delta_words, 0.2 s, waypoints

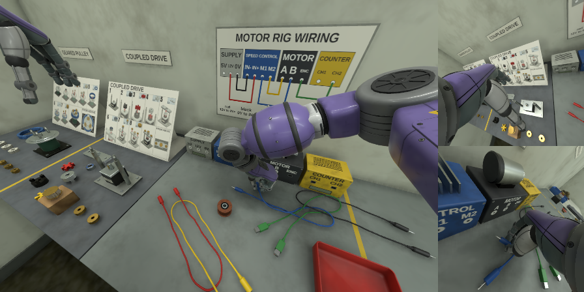R 138 418 328, 0 100 0, 100 0 5, 7, tips 15 35 125, 23 58 125, 6 55 125, -10 41 59. L -327 81 306, 0 100 0, 18 0 -98, 96, tips 15 12 123, 21 -106 124, 4 -106 125, -13 -107 122. Base. Camera 444, 0 59 80, 100 0 0

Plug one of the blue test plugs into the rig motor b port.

R right 2 up 37 near 9 cw 3 close 7t502513496i499495499m500495498r500500499 L right 0 B500500500
